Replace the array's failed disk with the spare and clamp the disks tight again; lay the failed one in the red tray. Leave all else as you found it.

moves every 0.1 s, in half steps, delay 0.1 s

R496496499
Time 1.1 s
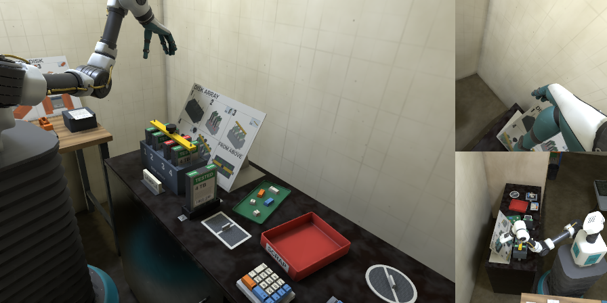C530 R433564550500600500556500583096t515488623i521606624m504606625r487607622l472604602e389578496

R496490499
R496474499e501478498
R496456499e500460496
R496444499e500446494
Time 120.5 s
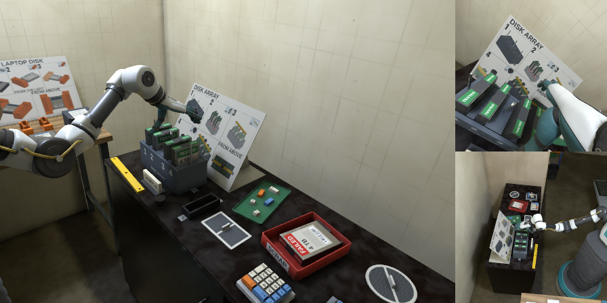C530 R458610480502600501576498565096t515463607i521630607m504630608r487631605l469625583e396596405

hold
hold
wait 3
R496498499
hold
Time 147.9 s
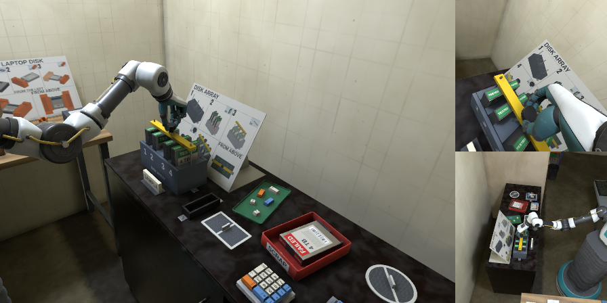C530 R455611489499600500555500583028t515527624i524569625m506570625r490540562l479540556e395591410

R497496498498616499500t502523493i499487497m500486496r500500497l500501498
R497496498498612499500t501519494i499489497m500489496r500500497l500500498
R497496498498600499500t501515496i499491498m500490497l500500498
R497496498498590499500t500512497i499493499m500492498r500501498l500501498
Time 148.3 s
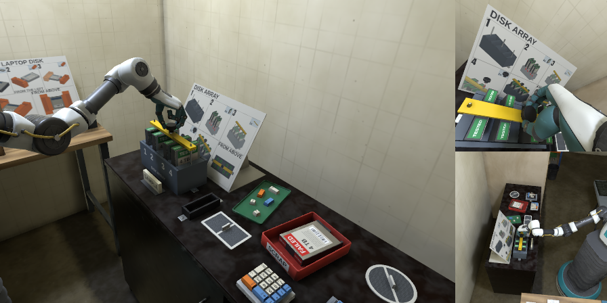C530 R455611489500600501598500522028t515527624i524569625m506570625r490540559l479541553e386585421

R495496496498572499500t500506499i499497500m500496499r500500499l500500499
R495496496498552499500t500501500i500500499m500499500r500500501l500500501
R496496495499516502500t500498500i500502500m500502500
R496496495499476502500t500497500i500504500m500504500
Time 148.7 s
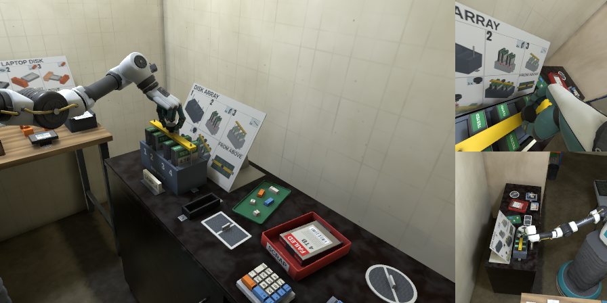C530 R455611489501600500597499477031t515525624i524570625m506571626r491540558l478541553e385573428

R496498495500448500500t500493499i500505500m500505499r500500502l500500502
R497498498500432500500t500494500i499505500m500503500l500500503
R498496496500414500500t500496500i499502500m500501500r500500502
R500496497500398500500m500499500r500500502
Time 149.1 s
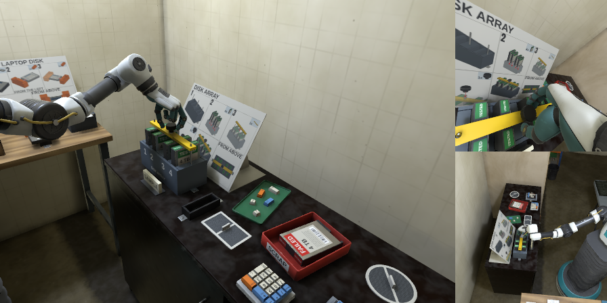C530 R455611489500600500599500514042t515519624i524576625m506576625r491540561l478541555e386586420

R498496496500388500500i500499500l500500502
R498494499500386500500r500500502
R498494499502386501500r500500502
R498494499502386501500l500499501
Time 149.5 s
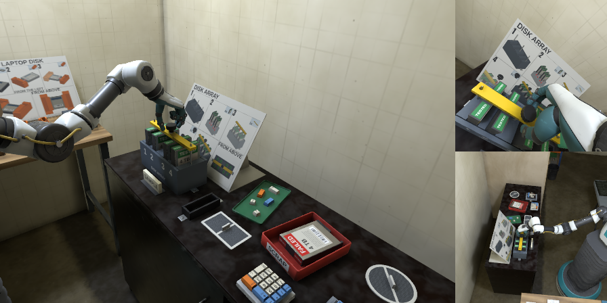C530 R455611489501600499562500579042t515518624i524575625m506575625r491540563l478541558e396591410

R498494499502390501500r499500503l501498502
R498494499502396501500t500502500i500498500m500498500
R498494499502418501500t500504500i500495500m500495500
R497494498502446501500t500504500
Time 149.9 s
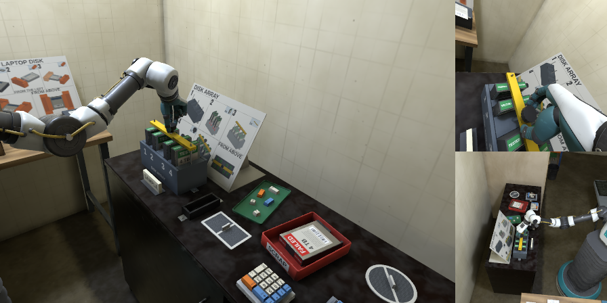C530 R455611489501600500493501600040t515519624i524574625m506574625r490540566l479539560e405578410

R495496496500494500500t500504500i500495500m500495500
R495496496500540500500t500503500
R495498496500570500500t500503500i500499500m500501500
R495496496500588500500t501505499i499496499m500496499
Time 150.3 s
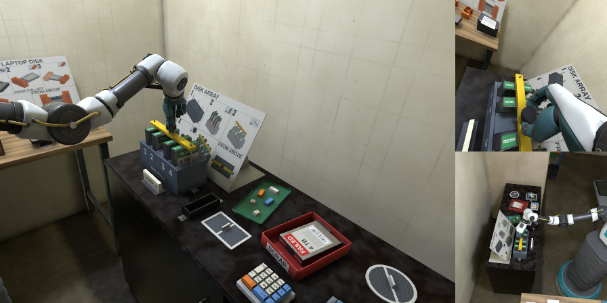C530 R455611489500600500496500600032t515523624i524570626m506570626r490540566l479539560e404583409

R497496498500600500500t502519495i498489497m500489496r500501498l500500498
R498498499500610500500t503530489i498483495m499482493r500500497l501500497
R497498498500614500500t503529489i498483495m499482493
R497496498500614500500t502528490r500500497l501501497
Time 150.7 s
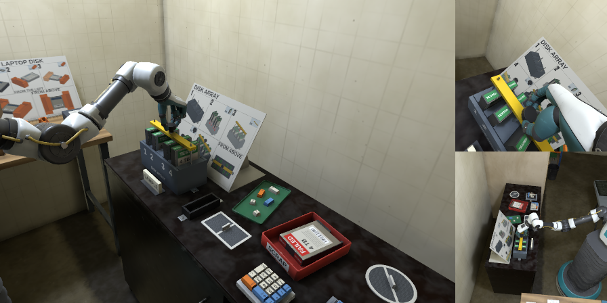C530 R455611489499600500561500579028t515527623i524569625m506570625r490540564l479539558e393591411

R498496496498616499500t502526491m499483494r500500497
R498496496498608499500t502523492i498486496m499485495l500500498
R496496495498596499500t501519494i498488497m500487496r500500497l500500498
R496496495498584499500t500514496i499491498m500491497
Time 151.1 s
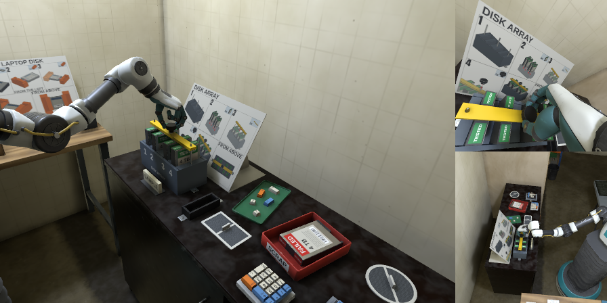C530 R455611489500600501599500516028t516527623i524569625m506570625r490540561l479539555e385584422

R496496495498564499500t500505499i499497499m500496499r500501500l500501500
R496496495498544499500t500499500i500501500m499501500r500500502l500500501
R495496494499524502500t500498500i500503500m499503500
R495496494499510502500t499496500i500505500m500505500
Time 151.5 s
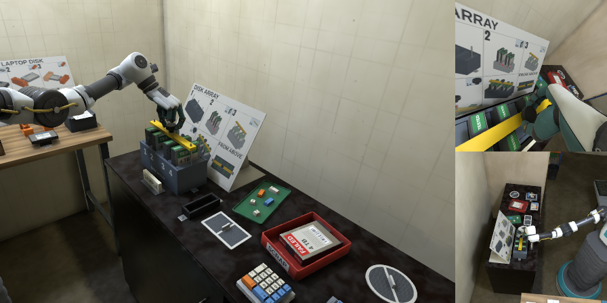C530 R455611489501600500597499476031t516525624i525570625m506571626r490540561l478540555e385572429

Rt499494500i499505500m500505500r500500502l501500502
Rm500502500l500500503
Ri499501500r500501503
R497496500500488500500t500499501m500499500r500500502l500500502
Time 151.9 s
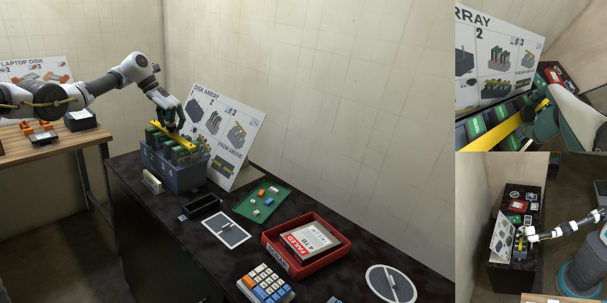C530 R455611489500600500596500473041t515520624i524575625m506576626r490540563l478540557e385571429

R497496500500464500500r500500502
R498496496500442500500r500500502l501500501
R496496495500430500500
R498496496500414500500l500500501
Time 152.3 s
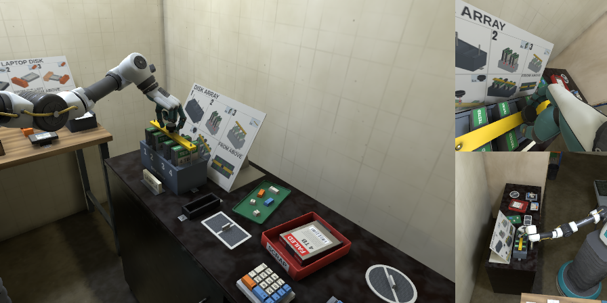C530 R455611489500600500600500501042t515519625i523575625m506575626r490540566l479540559e385583423

R497496498500398500500
R500496497500388500500
R500496497502386501500
R500496497502384501500
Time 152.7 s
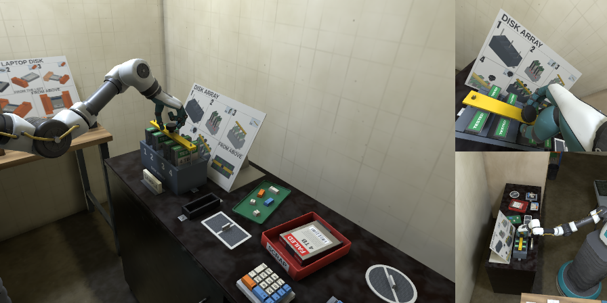C530 R455612489500600499576501565041t515519625i523575625m506575626r490540566l478539559e393591412

R498494499502386501500
R498494499502392501500
R498494499502400501500t500502500i500499500m500498500
R497494498502420501500t500506500i500495500m500495500
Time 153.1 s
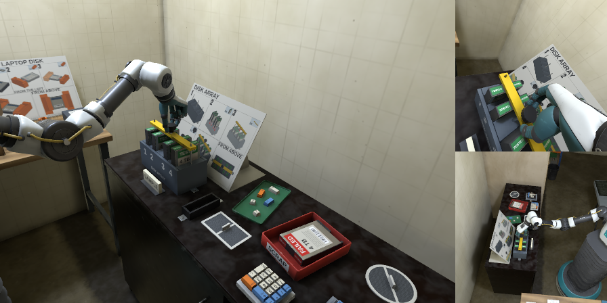C530 R455612489500600499509501600041t515519625i523575625m506575626r490540566l478539559e404582409

R497494498502446501500m500494500
R497494498500488500500t500505500i500495500m500495500
R497496498500534500500t500504499i500499500m500498499
R495496496500564500500t501516496i499494499m500492497r500500498l501500498
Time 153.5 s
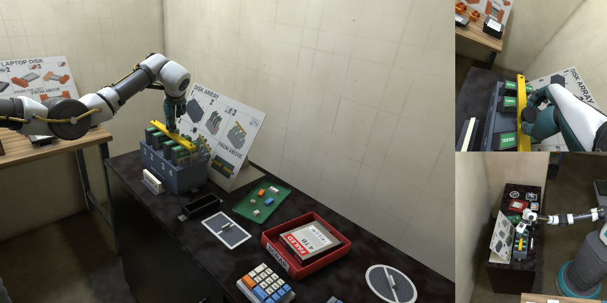C530 R455611489500600499483501599032t515524625i523570625m506570626r490540566l478539559e405578410

R495496496500582500500t502526491i499488497m500488495r500500497
R494496498500598500500t503524492m500487495l501500497
R496496499501608498500t503522494i499487497r500500497
R496496499501612498500t503519494i498488497m500487496r500500497l500500498
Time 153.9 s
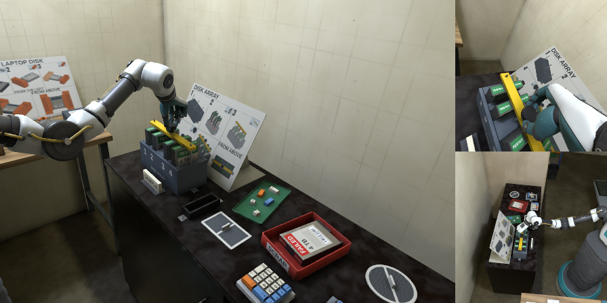C530 R455612489500600500542500591028t515527624i524570625m506570625r490540563l479540557e397591409

R496496499500614500500t503517495i498490497m500489496r500500497l500500498
R496496499500616500500t503514496i498493498m500491497r500500497l500500498
R496496499498608499500t502511497i499494498m499492498r500500497l500501498
R496496499498596499500i499493499l500501498
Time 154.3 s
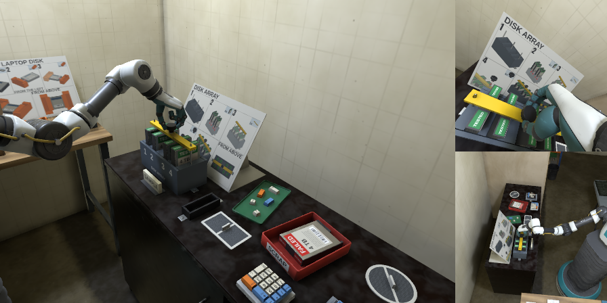C530 R455612489500600501594500535028t515527624i524570625m506570625r490540560l479540554e387588419

R496496499497586500500r500500498
R496496499497570500500t501505499i499497499m500497499r500501500
R497496498500548500500t500499500i500501500m501501500r500500501l500499501
R497496498500508500500t500498500i500503500m501503500
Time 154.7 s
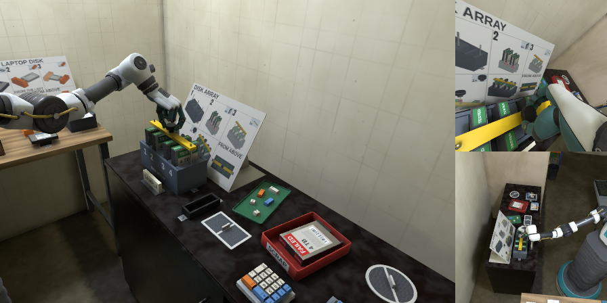C530 R455612489500600500598500481030t515526624i524570625m506570625r490540558l479541553e385573428

R495496496500468500500t500496500i500505500m500505500
R495496496500442500500t500496500
R498496496500430500500t500497500i500501500
R500496497500412500500t500497500m500500499r500500502l500500502
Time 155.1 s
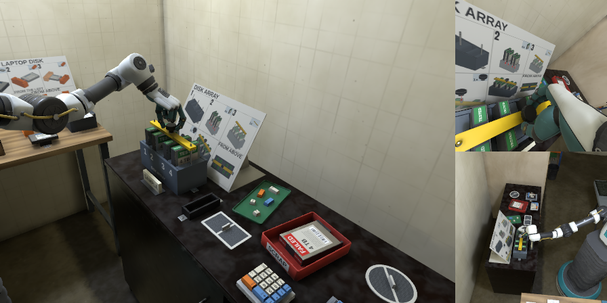C530 R454612489500600500600500503039t515522624i524575625m506575626r491540559l478540554e385584422

R498496496500394500500r500499503l500500503
R498494496501386498500t500498500i500501500r500500502l500500503
R500494497501386498500i500501500r500500502l500500503
R498496499500386500500m500500501r500500502
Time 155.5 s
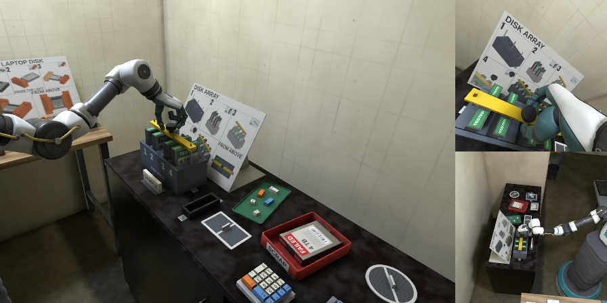C530 R455612489500600499573500568040t515520624i524575625m506575625r491540562l478540557e394592411

R498496499502388501500
R498494499502392501500r500500502l501500501
R498494499502402501500t500503500i500496500m500496500r499501503l501500501
R497494498502424501500t500504500i500495500m500495500
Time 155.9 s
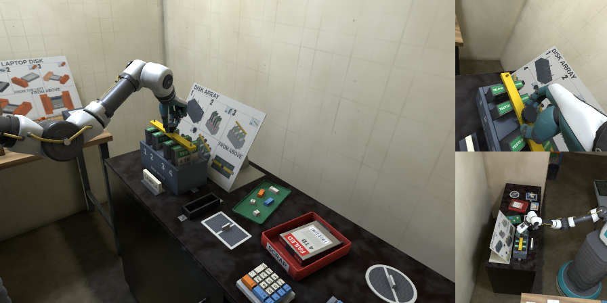C530 R455612489501600500506500600041t515519624i524575625m506575626r491540564l479539559e404582409

R497494498502452501500t500504500i500495500m500495500
R497494498500498500500t500504500i500496500m500496500
R495494496500542500500t500500501i500499500m500499500
R495496496500570500500t501510498i499494499m500494498r500500499
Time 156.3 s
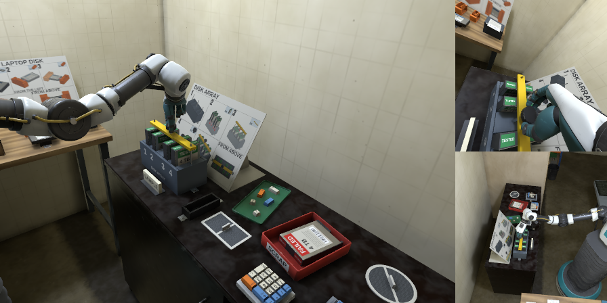C530 R455611489500600500485500599032t515523624i524570626m506570626r490540566l479540559e405580410

R495498496500586500500t503524493i498488497m500487495r500500497l500500498
R497498498500600500500t503530489i498484495m499483493
R497496498500608500500t502523492i498487496m499486494r500500497l501500497
R497496498500612500500t501519494i498489497m499487495r500500497
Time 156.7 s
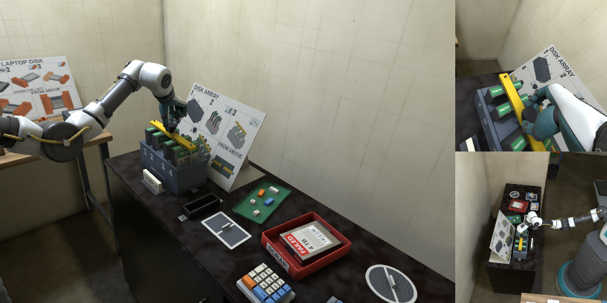C530 R455612489500600500545500589028t515527624i524568625m506570625r490540564l478540557e396591409

R497496498500616500500t501517495i498490497m500488496l501501498
R497496498498616499500t501514496i499491498m500490497r500500497l500500498
R497496498498606499500t500513497i499492498l500500498
R495496496498594499500t500512497m500491497r500501497l500500498
